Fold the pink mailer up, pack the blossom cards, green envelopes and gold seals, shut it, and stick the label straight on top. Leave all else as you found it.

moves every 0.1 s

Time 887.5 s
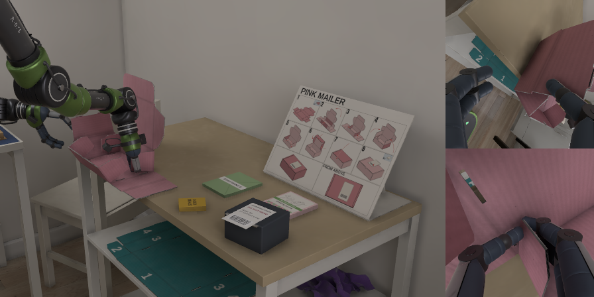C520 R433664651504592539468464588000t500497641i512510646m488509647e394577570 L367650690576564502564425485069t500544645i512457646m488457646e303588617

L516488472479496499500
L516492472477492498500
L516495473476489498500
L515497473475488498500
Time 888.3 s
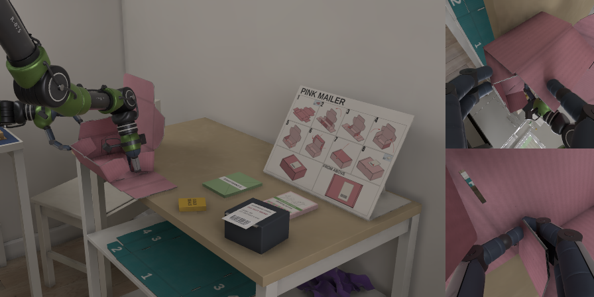C520 R433664651504592539468464588000t500497641i512510646m488509647e394577570 L381645676580560494559426532071t500545645i512457646m488456646e299588602

L526500505517504512500
L522502500518511520500
L519505496516514527500
L516508496512514531500t500500501m500502501
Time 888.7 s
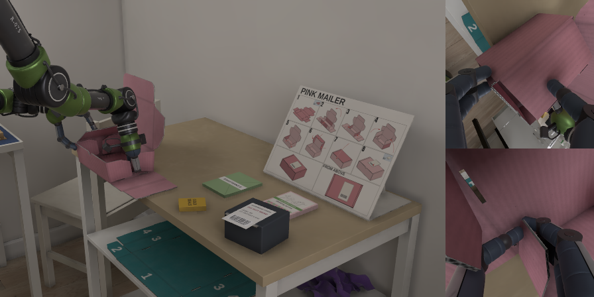C520 R433664651504592539468464588000t500497641i512510646m488509647e394577570 L387646676561579499579439509072t500545645i512456646m488456646e298588604

L514511497508511533500
L512513500504507533500
L511515502501503532500t500497500i500503500
L510515504500499529500t500494499i500506500m500505499
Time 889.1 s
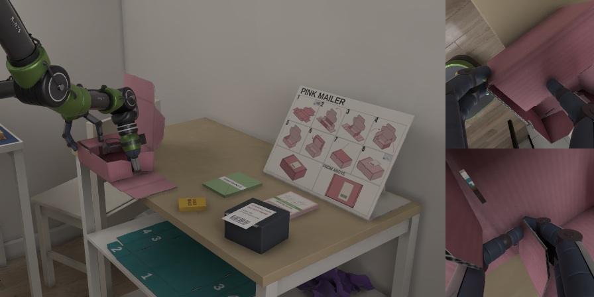C520 R433664651504592539468464588000t500497641i512510646m488510647e394577570 L390651675526597499597474500070t500543646i512455646m488456647e302588611

L510515505499497526500t500490499i500508500m500507499
L508515505499494524500t500494499i500507500m500506499
L506516506499490522500t500499500i500505500m500503500
L504516506499486519500t500503500i500503500m500501500
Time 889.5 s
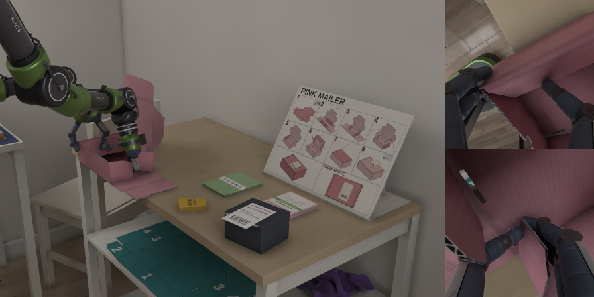C520 R433664651504592539468464587000t500497641i512510646m488509647e394577570 L391655677497600499600503508063t500538645i512457646m488458646e311587619

L502515506500484516500t500504501i500502501
L501513505502483512500t500504500i500501500m500501500
L499510504503486509500m500501500
L496508504503495504500t500503500i500501500
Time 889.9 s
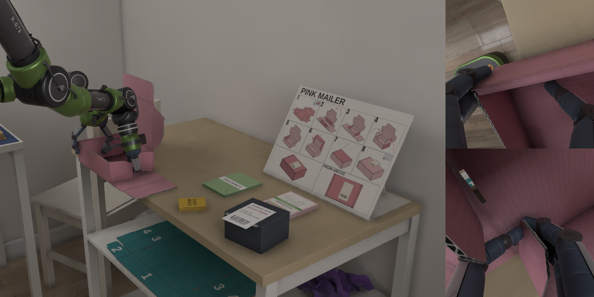C520 R433664651504592539468464587000t500497641i512510646m488509647e394577570 L391658678484599500595516525068t500542645i512456646m488456646e317586622

L493508504502506498500
L491509506504519492500m500501501
L490509510506530488500t500499500i500502500m500502500
L492509512508538487500
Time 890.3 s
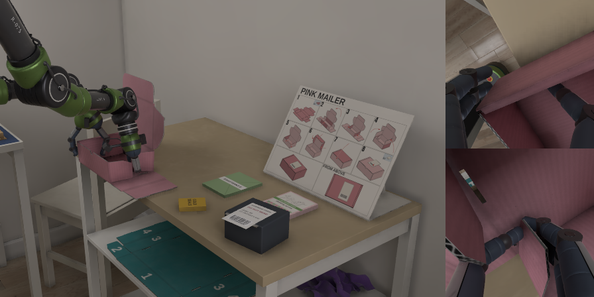C520 R433664651504592539468464587000t500497641i512510646m488510647e394577570 L389660680495600509600505501070t500545645i512457646m488457646e312587620

L495507514509542488500t500499500i500500501m500501500
L499505514512545491500i500499500
L502503514513545493500i500499500m500499500
L504501513513542495500
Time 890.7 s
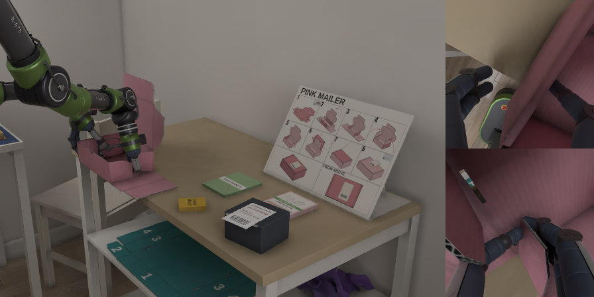C520 R433664651504592539468464587000t500497641i512510646m488509647e394577570 L389661685514597521586498448071t500545645i512457647m488457646e310587620

L505500511512536497500t500498501
L504500508509527499500
L504500505506517500500
L502501503503509500500t500496500
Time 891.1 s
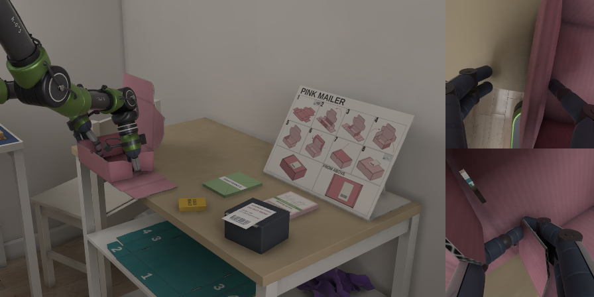C520 R433664651504592539468464587000t500497641i512510646m488509647e394577570 L390661687524594525565504424072t500546646i512457646m488457646e312587623

hold
Lt500496500
Lt500496500
hold
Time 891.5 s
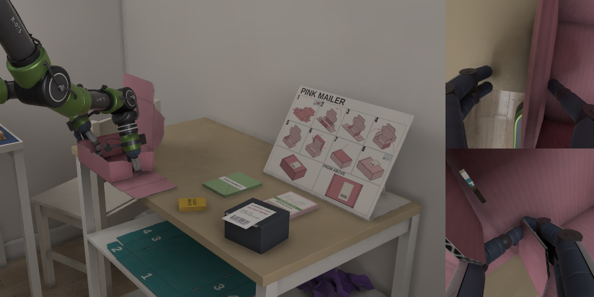C520 R433664651504592539468464587000t500497641i512510646m488509647e394577570 L390661687524594526564504423071t500545646i512457646m488457646e312587623

hold
L501501500t500499499i500504500m500505500
L502501500t500500499i500505500
L503501499t500501500i500505500m500505500
L503501499i500505500m500505500
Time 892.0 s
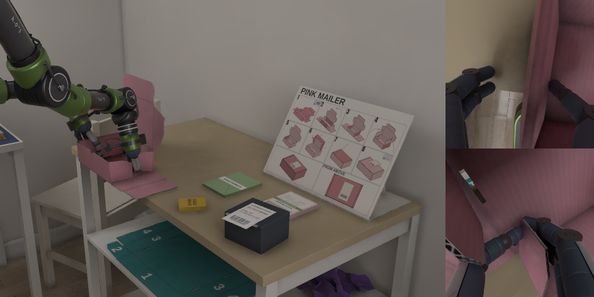C520 R433664651504592539468464587000t500497641i512510646m488509647e394577570 L391661687524594526564504423068t500546645i512461647m488461646e312587623

L503502498i500505500m500505500
Li500505500m500505500
L502502499i500505500m500505500
L502501499i500505500m500505500
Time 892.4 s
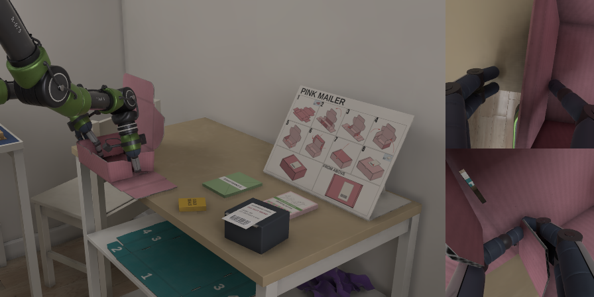C520 R433664651504592539468464587000t500497641i512510646m488509647e394577570 L391661686524594525564504423063t500547646i512466647m488466646e312587623

Li500505500m500505500
L502502500i500505500m500505500
Li500505500m500505500
Li500505500m500505500
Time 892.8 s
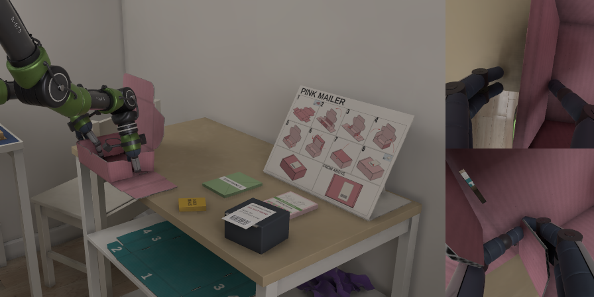C520 R433664651504592539468464587000t500497641i512510646m488509647e394577570 L392661686524594525564504423058t500546646i512472647m488472646e312587623

Li500505500m500504500
Li500505500m500504500
Li500505500m500504500
Li500505500m500504500
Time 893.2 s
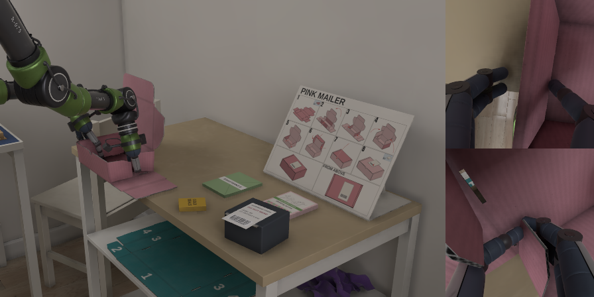C520 R433664651504592539468464587000t500497641i512510646m488509647e394577570 L392661686524594525564504423052t500546646i512478647m488477646e312587623

Li500505500m500504500
Li500505500m500504500
Li500505500m500504500
Li500505500m500504500
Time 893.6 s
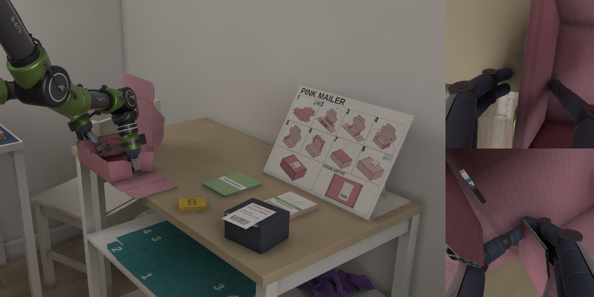C520 R433664651504592539468464587000t500497641i512510646m488509647e394577570 L392661686524594525564504423047t500546646i512483647m488481646e312587623

Li500505500m500504500
Li500505500m500504500
L501501501i500505500m500504500
L501500501i500505500m500504500
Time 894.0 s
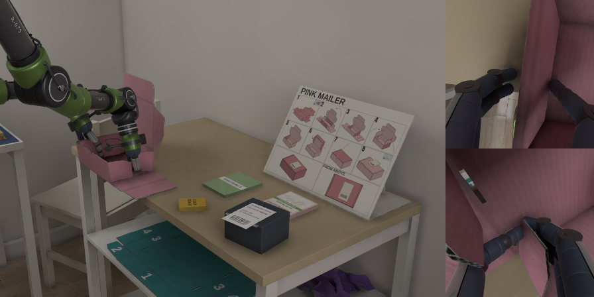C520 R433664651504592539468464587000t500497641i512510646m488509647e394577570 L392661686524594525564504423042t500547646i512489647m488486646e312587623

Li500505500m500504500
L501500501t500500499i500505500m500504500
Lt500500499i500504500m500504500
L501500502m500504500
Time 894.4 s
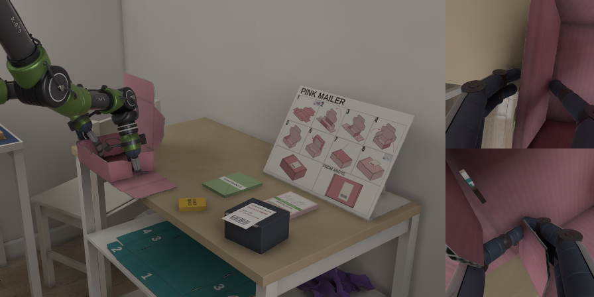C520 R433664651504592539468464587000t500497641i512510646m488510647e394577570 L392660686524594526564504423039t500548645i512493647m488490646e312587622

L501500502t500499500i500501499m500505500
L501499501t500499501m500505500
L501500501t500488500i500509496m500506497
Lt500476497i500516492m500512493
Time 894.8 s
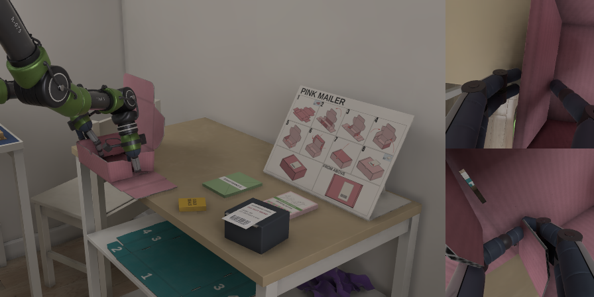C520 R433664651504592539468464587000t500497641i512510646m488509647e394577570 L392660686524594526564504423036t500547645i512494647m488494647e312587622

Lt500468494i500522489m500518489
Lt500476495i500521489m500518490
Lt500479495i500524488m500523489
hold
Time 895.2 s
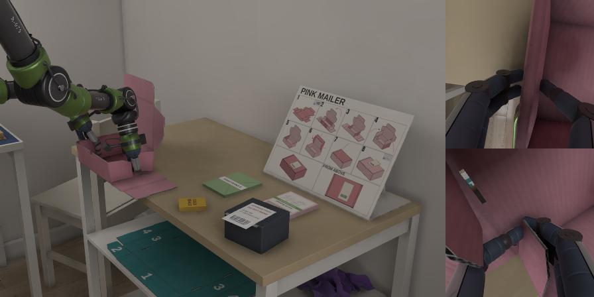C520 R433664651504592539468464588000t500497641i512510646m488509647e394577570 L391660686524594526564504423017t500532644i512499646m488498645e312587622

Li500524487
Lt500482495
L503499497
L504498497t500488496i500519488
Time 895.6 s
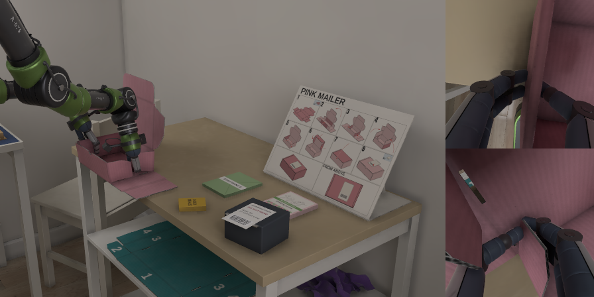C520 R433664651504592539468464588000t500497641i512510646m488509647e394577570 L391660687524594526564505424004t500524643i512503645m488503644e312587622

L504497496
hold
hold
L505498497
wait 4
Lt500494498i500511494m500510494
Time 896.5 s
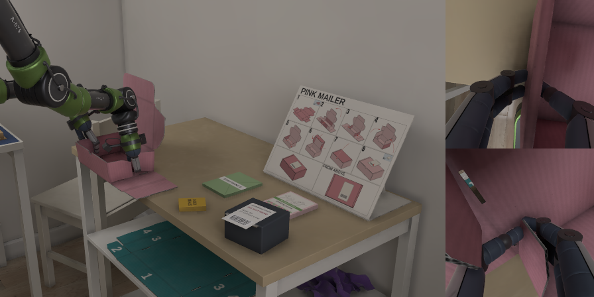C520 R433664651504592539468464588000t500497641i512510646m488509647e394577570 L391660687524594526564505424004t500524643i512503645m488502644e312587622

Lt500499500i500501500m500501500
Lt500501500i500499500m500499500
Lt500503500i500499499m500499499
Lt500505500i500499498m500499498
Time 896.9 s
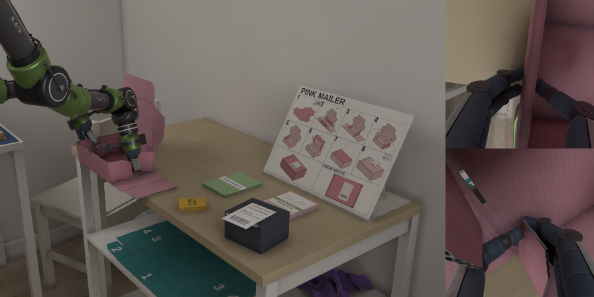C520 R433664651504592539468464588000t500497641i512510646m488509647e394577570 L391659686524594526564505423011t500525643i512497647m488497646e312587622

Lt500509501i500493498m500492498
Lt500517502i500477499m500476499
Lt500522502i500460497m500464499
Lt500516501i500469500m500471501
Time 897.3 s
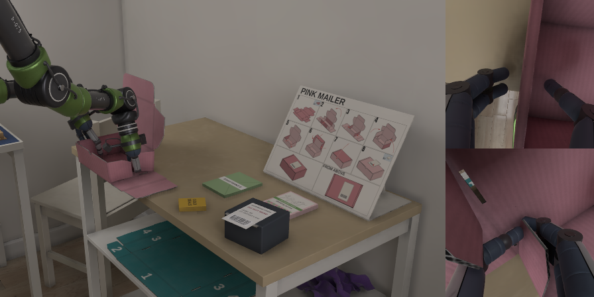C520 R433664651504592539468464587000t500497641i512510646m488510647e394577570 L392659686524594526564504423056t500544645i512471645m488471645e312587622

Lt500507501i500483501m500484501
Lt500499500i500497501
Lt500495500m500499501
Lt500494500
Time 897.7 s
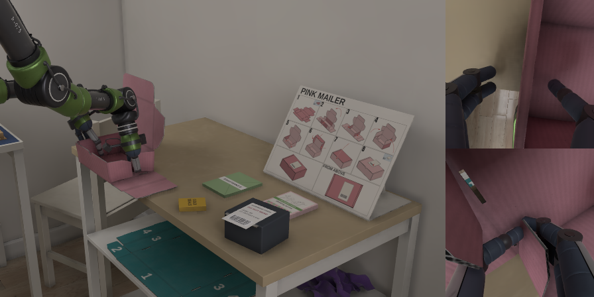C520 R433664651504592539468464587000t500497641i512510646m488509647e394577570 L392659686524594526564504423067t500545645i512462646m488461646e312587622

Lt500493500
hold
hold
L500499501
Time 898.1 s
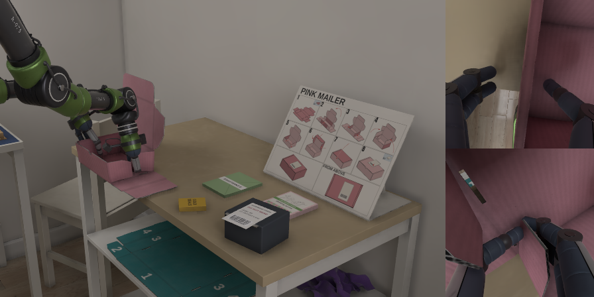C520 R433664651504592539468464587000t500497641i512510646m488509647e394577570 L392659686524594526564504423061t500540645i512462646m488462647e312587622

L500496500
L501491501502500498500
L503485503505500493500
L507479505509500488500
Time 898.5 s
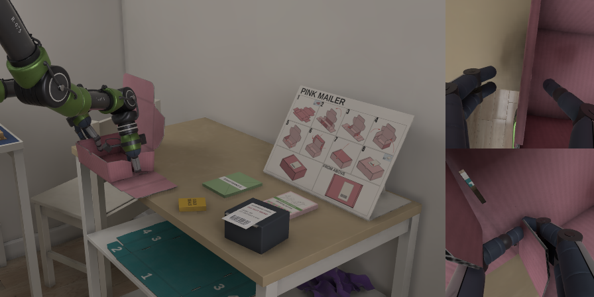C520 R433664651504592539468464587000t500497641i512510646m488509647e394577570 L392655686529591529564504423061t500540645i512462646m488462647e311587620

L509474506513500483500
L514473503514500480500
L519477497513501480500
L523482491511502481500
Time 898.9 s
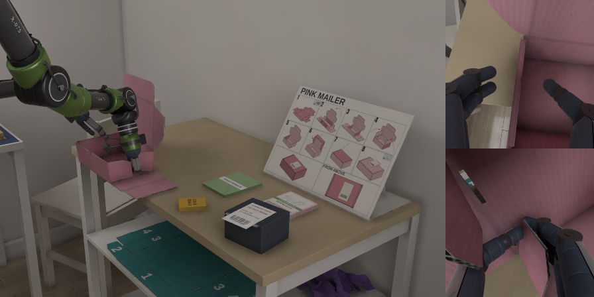C520 R433664651504592539468464587000t500497641i512510646m488509647e394577570 L398645687549576543564502424061t500540645i512462646m488462647e304588613

L524486488510503483500
L520492487507503487500
L514499488504502492500
L508503491
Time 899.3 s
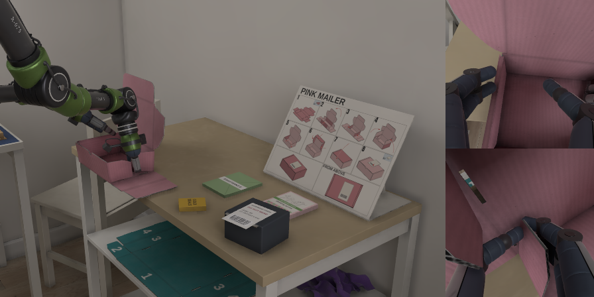C520 R433664651504592539468464587000t500497641i512510646m488509647e394577570 L404642682560564547562499422061t500540645i512462646m488462647e301588610

L504504495
hold
hold
hold
L501507501
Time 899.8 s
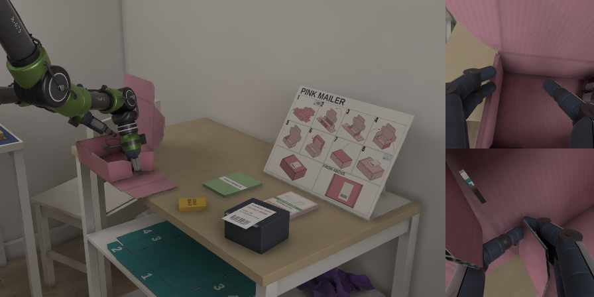C520 R433664651504592539468464587000t500497641i512510646m488509647e394577570 L405642681561564547562499422061t500540645i512462646m488462647e301588609

L501513501
L501516501
L501516501
L500519501
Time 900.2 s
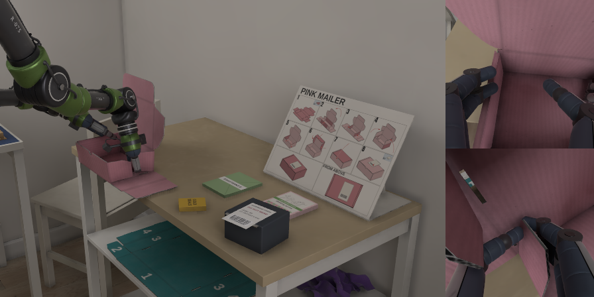C520 R433664651504592539468464587000t500497641i512510646m488510647e394576571 L405645681561563548562500422059t500540645i512462646m488465645e301588610

L500522500m500497501
L500522500m500496502
L499518500m500494503
L499502500
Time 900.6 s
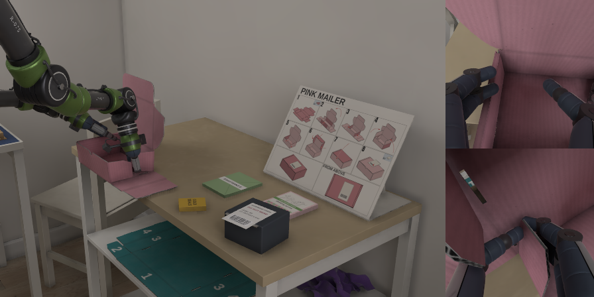C520 R433664651504592540468464587000t500497641i512510646m488510647e394576571 L405645681560562550562503422059t500540645i512462646m488466644e302588610

L501486498493500501500m500493504
L507483493489500509500m500492503
L514486488486499518500m500496501
L516501485483499525500m500501499
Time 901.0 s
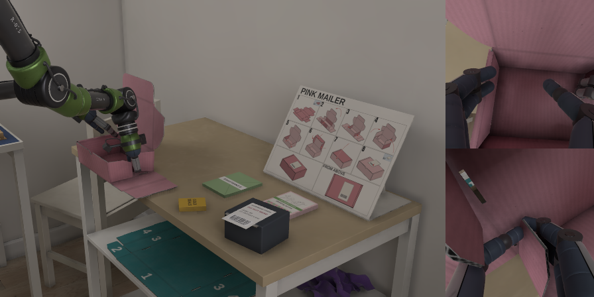C520 R433664651504592539468464587000t500497641i512510646m488510647e394577570 L407641678550576541562501422062t500540645i512462646m488459648e303588612

L515513487482498528500m500503498
L512522492481499529500m500503499
L510526496482499527500
L506528499488499519500
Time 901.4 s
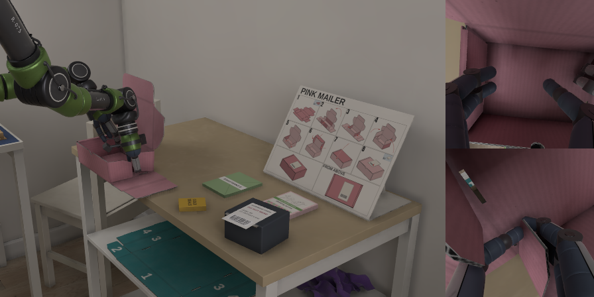C520 R433664651504592539468464587000t500497641i512510646m488510647e394577570 L411649674521595522563505422060t500540645i512462646m488462647e318586623

L503529499
L501530499498500503500
L501529500
R498514498 L501526501
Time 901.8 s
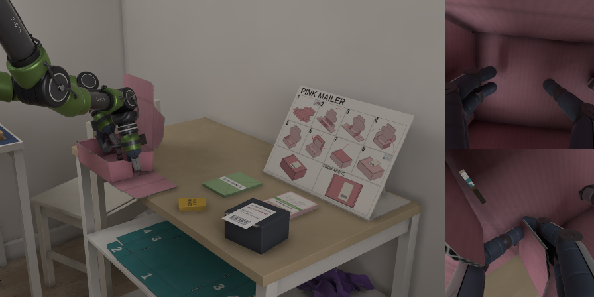C520 R433664651504592539468464587000t500497641i512510646m488510647e394577570 L411659673516597519562505422060t500540645i512462646m488462647e324584627

R498511498 L501523501
R498508498 L500521501
R498505498 L500519501
L499518501
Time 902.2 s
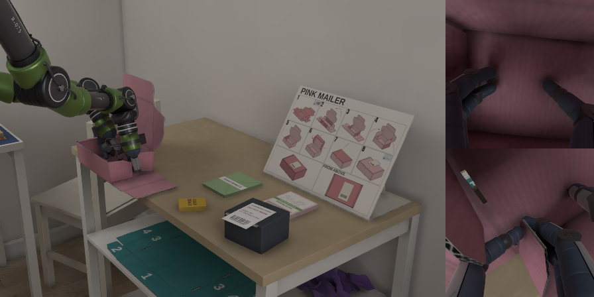C520 R433664650504592539468465588000t500497641i512510648m488510647e394577570 L411663674517597519562504422060t500538644i512462646m488462646e325584628

hold
L498517501t500501502
hold
hold
Rt500506497i500490496m500491496 Lt500502503m500501502
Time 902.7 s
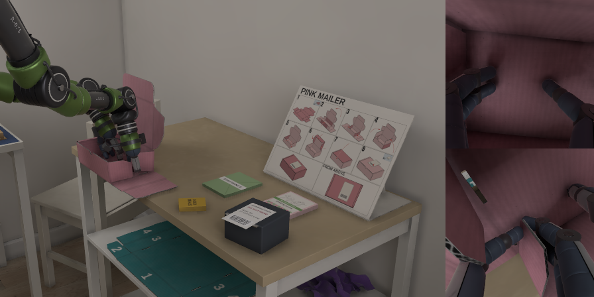C520 R433664650505592539468465588000t500497642i512510648m488510647e394577570 L412663674517597518562504422059t500538645i512462646m488461646e326583628

Rt500500499i500499500m500499500
Rt500498500i500501500m500501500
Rt500497501i500503500m500503500 Lt500503502m500502502
Rt500496501i500504500m500504500
Rt500490501i500508499m500508499
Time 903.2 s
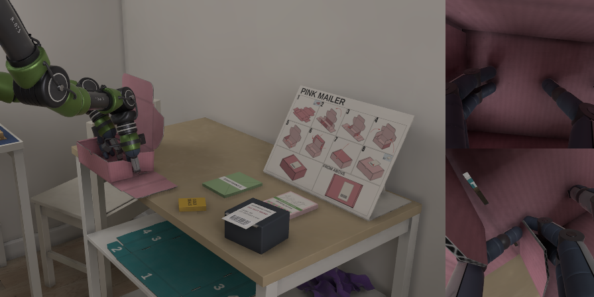C520 R433664650504592538468465588001t500495641i512513647m488513648e394577570 L411663674517597518562503422059t500538646i512462646m488462646e326583629

Rt500478503i500516499m500513499 Lt500503502
Rt500473504i500515499m500511499
Rt500470505i500507500m500507500
Rt500470505i500501500 Lt500503501m500501502
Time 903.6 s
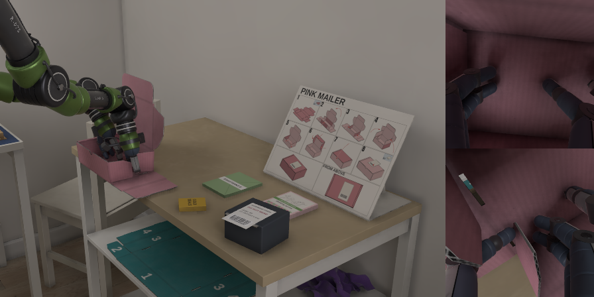C520 R432663651504592539467465588024t500484641i512527646m488525647e394577571 L411663674517597518562503422060t500539646i512462646m488463646e326583629

R502508497t500471505i500498500
Rt500471505 Lm500500502
R502505496t500471505 Lm500499502
R502495495t500470505
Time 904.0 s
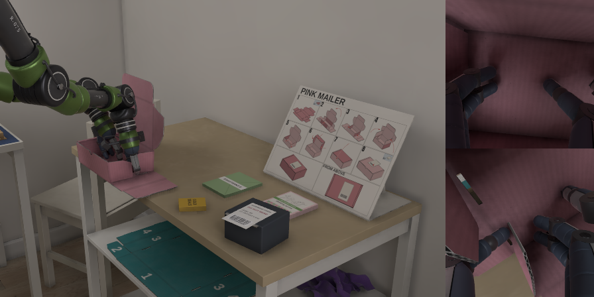C520 R432662651505592538467465588031t500477643i512526646m488525647e394577571 L411663674517597518562503422060t500540646i512462646m488463647e326583629

R504486493498496499500t500471504
R506479491498490497500 Lm500498502
R508474491499485496500t500493501 Lt500502501
R508470491499482495500t500517500
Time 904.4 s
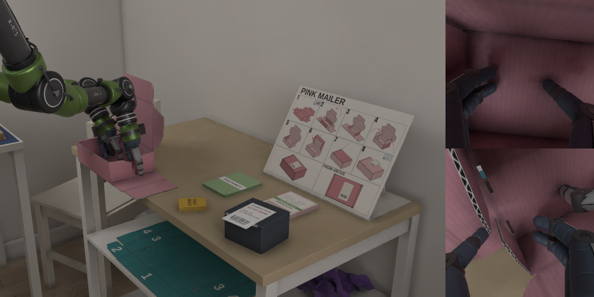C520 R434655648504593537458468585058t500450647i512526646m488525647e392580565 L411663674517597518562504422060t500539646i512462646m488462647e326584628

R507470490499482495500t500523499
R506470490499481494500t500519498 Lm500499501
R506477488503489499500t500510498
R505489484511501508500
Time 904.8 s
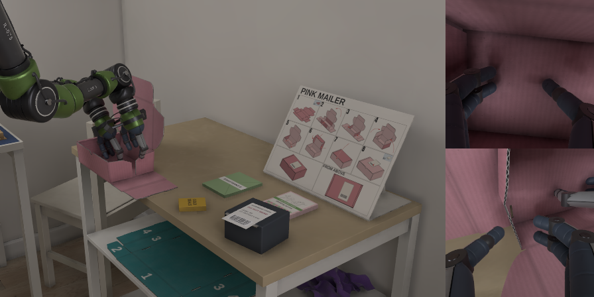C520 R435644644501593538439471573036t500472646i512526646m488525647e389583558 L411663674517597518562504422059t500538645i512462646m488462647e326583628

R506502476520515518500
R506508469527526525500t500501500
R507510464530534529500 Lt500503501
R506511462531539532500
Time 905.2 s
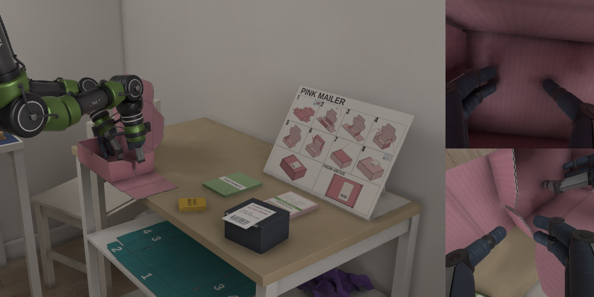C520 R437645634492576564471437572034t500474645i512526646m488525647e386587542 L411663674517597518562504422059t500538645i512462646m488462646e326583628

R505511462530543532500
R504511463529546532500 Lt500504502
R502510466527548533500
R502510468527550533500
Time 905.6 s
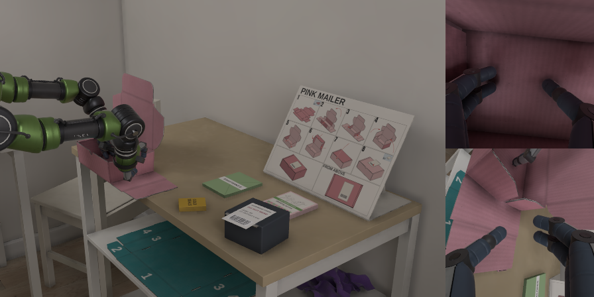C520 R439647621510548587536416541034t500474645i512526646m488525647e374588527 L411663674517597518562504422059t500538645i512462646m488462646e326583629

R501510470526550534500 Lt500505501
R499512471525549535500 Lm500500502
R495514472525547536500
R491517473524544538500
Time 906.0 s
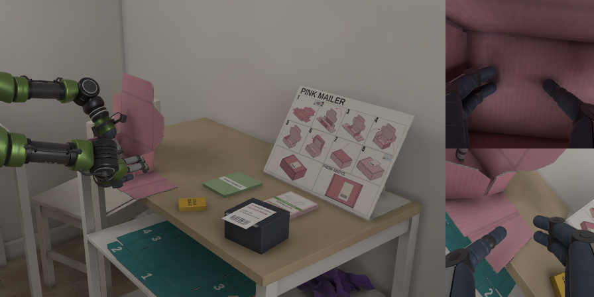C520 R439650609547533582577439480034t500474645i512526646m488525647e360586519 L411663674517597518562504422060t500539645i512462646m488462646e326583629

R487520475524540539500 Lt500505502m500499502
R483522478524536541500
R481525482524533542500
R482527485524529543500
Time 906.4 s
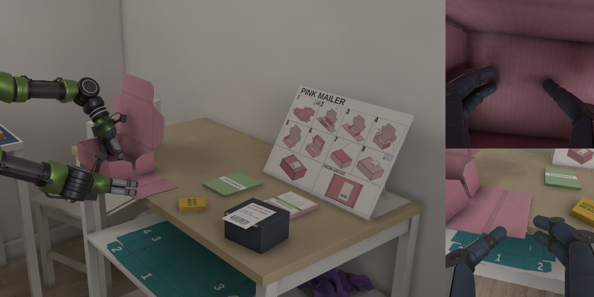C520 R433658600564541565573493432034t500474645i512526646m488525647e353584514 L411663674517597518562504422060t500539646i512462646m488462647e326583629

R487529490524527542500
R493532495523526542500
R500533501520522538500 Lm500498502
R507533505515516531500
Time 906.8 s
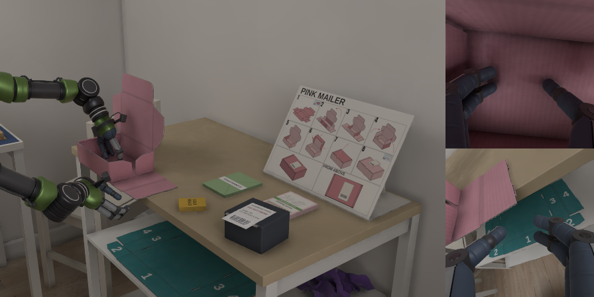C520 R429669597558556559538545419034t500474645i512526646m488525647e356585514 L411663674517597518562504422060t500539646i512462646m488462647e326583629

R511531508510509522500
R511527508504503513500
R508519507501499506500
hold
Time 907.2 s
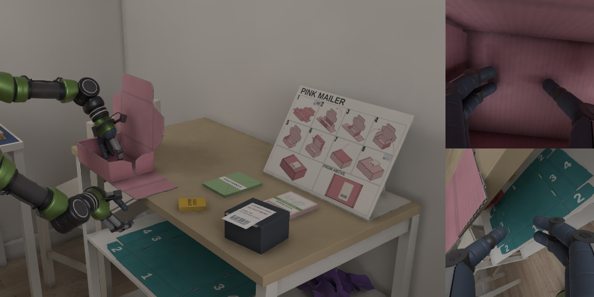C520 R432679599550563560522558421034t500474645i512526646m488525647e365587521 L411663674517597518562504422060t500539646i512462646m488462647e326583628

R502504503500499501500 Lt500506501
Lm500498501
hold
hold
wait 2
